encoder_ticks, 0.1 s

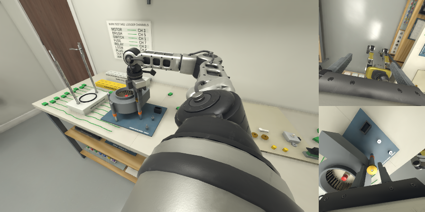R joints 57 86 -54 99 -91 93 134, 372 -479 155, 0 0 -100, -84 54 0, 35. L joints 156 41 -110 105 -37 103 -119, 299 164 442, 0 0 -100, 0 -100 0, 110. Torso joints 403. Base. Head -66 38. Camera 75 -79 489, 32 -72 -61, -91 -41 0
2700,3031,1429,3171,1008,3108,3577,35,3818,2509,793,3237,1622,3219,696,110,403,0,0,2048,1296,2480

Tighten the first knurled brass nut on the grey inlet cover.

2694,3027,1438,3170,1007,3112,3250,42,3819,2509,793,3237,1622,3219,696,110,403,0,0,2048,1297,2479
